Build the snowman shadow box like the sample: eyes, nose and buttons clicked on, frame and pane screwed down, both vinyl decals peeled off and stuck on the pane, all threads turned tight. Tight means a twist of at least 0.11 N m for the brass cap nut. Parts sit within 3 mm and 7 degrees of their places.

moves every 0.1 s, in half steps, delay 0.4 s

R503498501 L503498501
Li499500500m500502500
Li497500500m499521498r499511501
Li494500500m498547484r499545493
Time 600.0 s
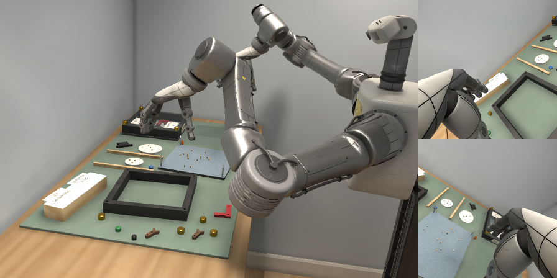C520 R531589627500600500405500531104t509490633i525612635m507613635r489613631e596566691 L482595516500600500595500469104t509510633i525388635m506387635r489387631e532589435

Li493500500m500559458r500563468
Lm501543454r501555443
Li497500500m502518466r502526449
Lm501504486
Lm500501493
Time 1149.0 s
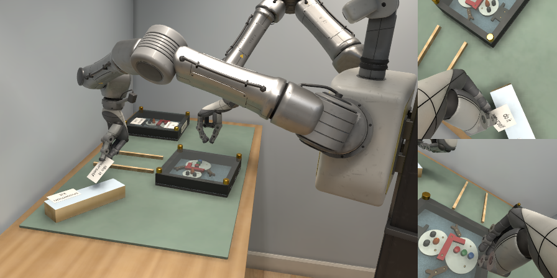C520 R509629600500600500410500544006t517540634i525561635m507562636r489543572e575513629 L436628543463571440463430440000t517456634i518444635m507452568r489453560e479539491

R503498577501518502500e535530535 L620498520496548498500
R505500560500514500500 L622502522495550496500
R504498542500508500500 L623504523495552496500t501491497
R502498520 L619504521496550498500t501491497
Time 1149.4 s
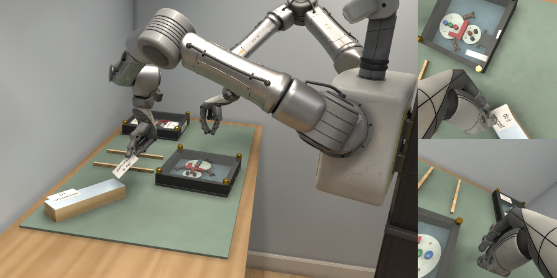C520 R510629624500600500420500560006t517540634i525561635m507562636r489543572e588521643 L457627549449570450448429453000t517456634i518444635m507452568r489453560e483530492

L616504520496548498500t501491497e533484553
R501496497 L610506517496542498500t501491497
L600506516497536499500t501491497
L584506513497528499500t501491497
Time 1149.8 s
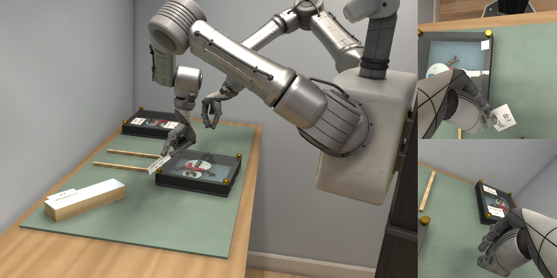C520 R511629637500600499426501567006t517540634i525561635m507562636r489543572e592523647 L484628555434569472434428479000t517456634i518444635m507452568r489453560e488524501

L570506513499522498500t501491497
L554508510499516498500t501491497
L541508506499510498500t501491497
L524506502t501491497
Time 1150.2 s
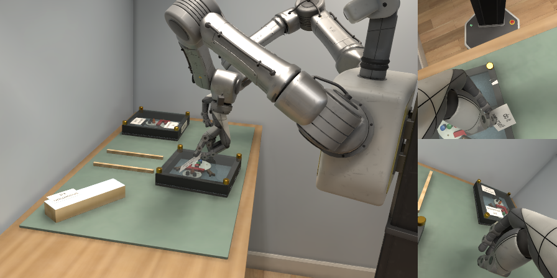C520 R511629637500600499426501567006t517540634i525561635m507562636r489543572e592523647 L506629560428569491431428502000t517456634i518444635m507452568r489453560e497521513

L509504499500502500500t501491497
Lt501491497
Lt500491497
Lt500491497
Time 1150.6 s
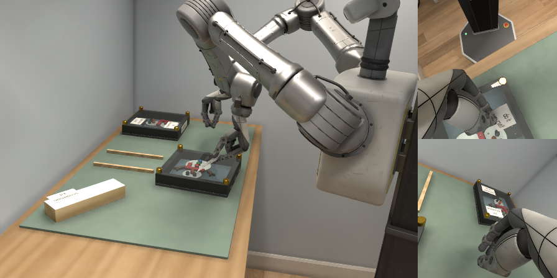C520 R511629637500600499426500567006t517540634i525561635m507562636r489543572e592523647 L517631563428569498431428511000t517456634i518444635m507452568r489453560e501522519

Lt500491497
Lt500491497
Lt500491497
R500498496 L500498496t500491497
R499498494 Lt500491497
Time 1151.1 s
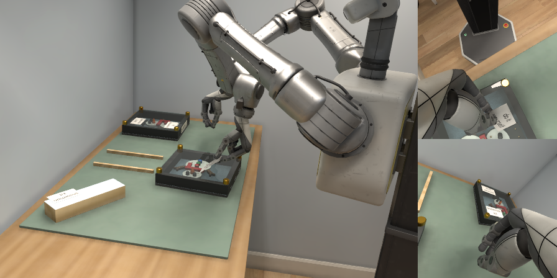C520 R511629637500600499426500567006t517540634i525561635m507562636r489543572e592523647 L518632563428569499431428511000t517456634i518444635m507452568r489453560e501522519

Lt500491497
Lt500491497
Lt500491497
L501500497t500491497
L499504498t500491497
L496510498500502500500t500491497
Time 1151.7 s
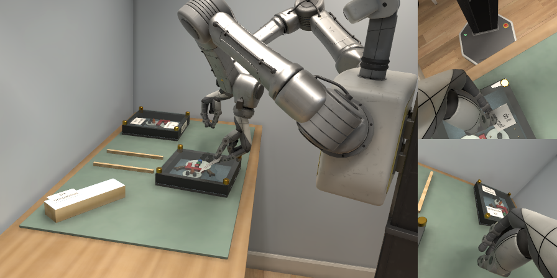C520 R510629636500600499426500567006t517540634i525561635m507562636r489543572e592523646 L518631563428569499431428511000t517456634i518444635m507452568r489453560e501522519

L496512498t500491497
L499512498t500491497
L503512498498500497500t500491497i501505499
L509512495497500490500t500491497
L509514495498500485500t500491497
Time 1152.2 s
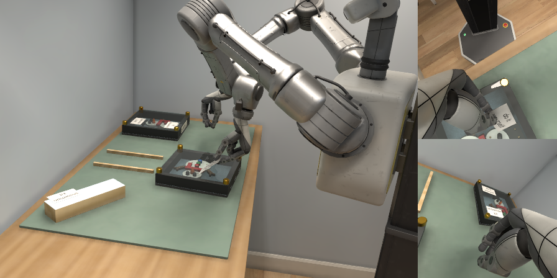C520 R510629636500600499426500567006t517540634i525561635m507562636r489543572e592523646 L517634563428569499431428512000t517456634i518444635m507452568r489453560e500524519

L507516496497500483500t500491497i501507498
L504516495495500480500t500491497
L502514496495500475500t500491497i501507497
L497512499493500472500t500491497
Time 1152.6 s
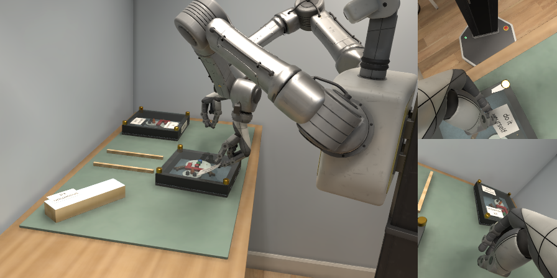C520 R510629636500600499426500567006t517540634i525561635m507562636r489543572e592523646 L518637563433574498427433513000t518456634i518443636m507452568r489453560e497528519

L495510499493500467500t500491497
L493506500491500461500t500491497
L491502501488500456500t500491497
L488498500488500451500t500491497
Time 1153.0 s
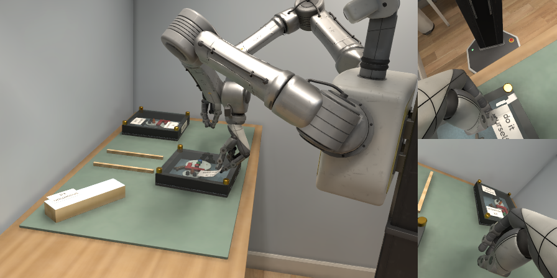C520 R510629636500600499426500567006t517540634i525561635m507562636r489543572e592523646 L519641563447585494416449516000t518455634i518443636m507452568r489453560e489538514

L487498501488500451500t500491497
L487500501487500454500t500491497
L487504501487500454500t500491497
L491504501491500464500t500491497
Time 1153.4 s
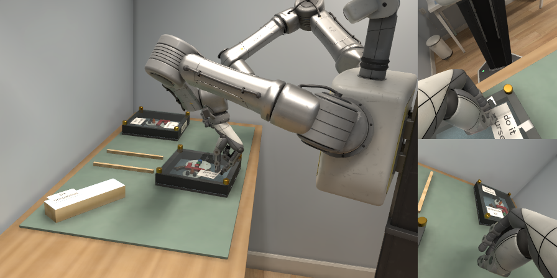C520 R510629636500600499426500567006t517540634i525561635m507562636r489543572e592523646 L518641563478597486404481519000t518455634i518443635m507452568r489453560e481553506

L497504499496500481500t500492497
Lt500492497
Lt500492497
Lt500492498
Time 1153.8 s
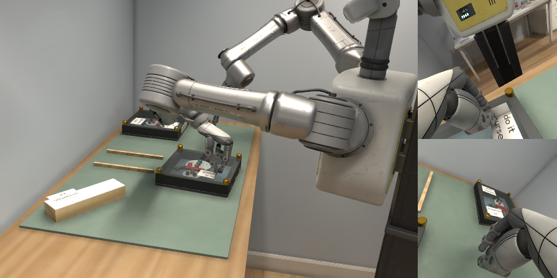C520 R510629636500600499426500567006t517540634i525561635m507562636r489543572e592523646 L517641563511597478403516519000t518455634i518443635m507452568r489453560e479568504

L501504497t500496499i501504499
L499504498t500499500i500500501
L496504498t500501500i500499500
L496506498
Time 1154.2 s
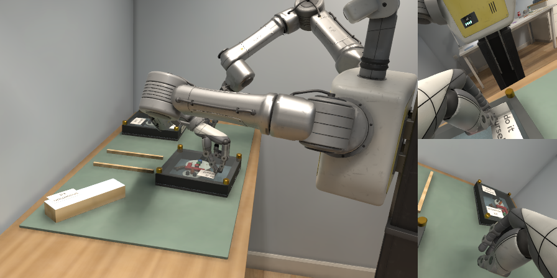C520 R510629636500600499426500567006t517540634i525561635m507562636r489543572e592523646 L517641563514597478403518519000t518455634i518443635m507452568r489453560e479569504

L495506499499500503500t500502500i500500499
L495504499t500502500
L496506498t499506500i499494500m500500501
L498508497t498510500i498490500m500499504r500502505
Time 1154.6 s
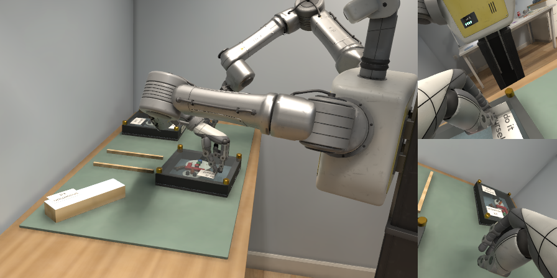C520 R510629636500600499426500567006t517540634i525561635m507562636r489543572e592523646 L516641563514597478403518519000t518456634i518440636m507452568r489453560e479569504

L501510497t498513501i498489500m500501504
L501510497t497514502i498491500m500501508r500501506
Lt497516503m500501505r500501506
Lt498513503i499497500m500501507r500502506
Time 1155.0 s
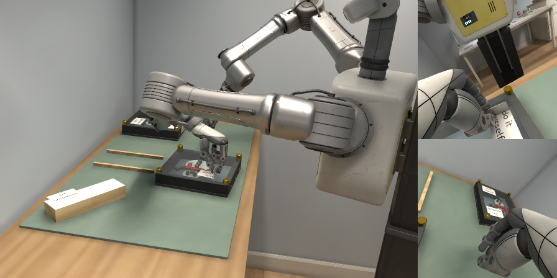C520 R510629636500600499426500567006t517540634i525561635m507562636r489543572e592523646 L515642564513597478403518519000t518456633i518437635m507452569r489453561e479570505

Lt499499500i501510497m500500503r500501503
Lt501484495i505526491m500500499r500500498
Lt504469485i508538481m500500496
Lt502476488i505526486m500500498r500500498
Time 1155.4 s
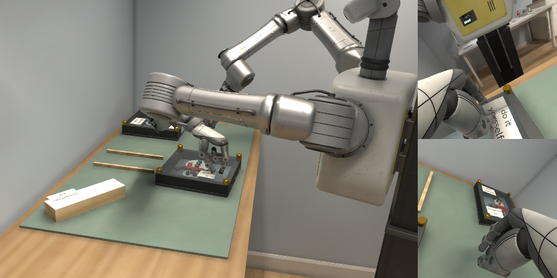C520 R510629636500600499426500567006t517540634i525561635m507562636r489543572e592523646 L515642564513597478403517519000t518457631i516430635m507453577r489456569e479570505

L506504494t499496498i501509496m500501501r500501501
L507504496t496517503i498488502m499500502r500501503
L507504496t496525504i498480503m499500502r500500503
L509502495t495528504i497478503m500500502
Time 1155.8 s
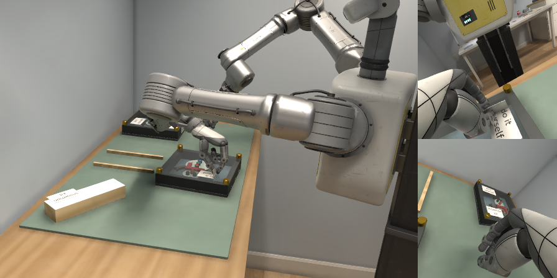C520 R510629636500600499426501567006t517540634i525561635m507562636r489543572e592524646 L515643564513597478403517519000t519452630i518442632m507453576r489456568e479570505

L509502495t494531505i497479502m500500503r500500501
L510500497t494534506i498479502
L511500496t493537506i497480501
Lt493540505i498483501
